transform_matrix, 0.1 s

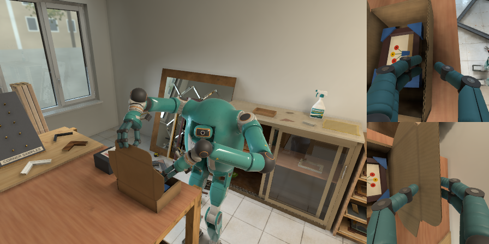R 693 8 241, 65 40 -64, 69 2 72, 34, tips 0 -26 146, 12 26 147, -12 25 146. L 547 75 48, 21 -64 -74, -97 -1 -26, 22, tips 0 20 145, 12 -19 147, -12 -18 147. Base. Camera 1150 588 637, -75 -54 -38, -59 81 2
right matrix: -0.301 0.694 0.655 0.693 0.915 0.016 0.404 0.008 0.270 0.720 -0.639 0.241; gripper: 0.034; thumb: 0.000 -0.026 0.146; index: 0.012 0.026 0.147; middle: -0.012 0.025 0.146
left matrix: -0.152 -0.967 0.206 0.547 -0.770 -0.015 -0.638 0.075 0.619 -0.256 -0.742 0.048; gripper: 0.022; thumb: 0.000 0.020 0.145; index: 0.012 -0.019 0.147; middle: -0.012 -0.018 0.147
base: 0.000 0.000 0.000

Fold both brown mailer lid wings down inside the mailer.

right matrix: -0.332 0.599 0.729 0.693 0.914 0.013 0.406 0.008 0.233 0.801 -0.552 0.235; middle: -0.012 0.025 0.147
left matrix: -0.152 -0.966 0.208 0.547 -0.771 -0.015 -0.637 0.075 0.618 -0.257 -0.743 0.048; gripper: 0.014; thumb: 0.000 0.016 0.145; index: 0.012 -0.014 0.147; middle: -0.012 -0.014 0.147
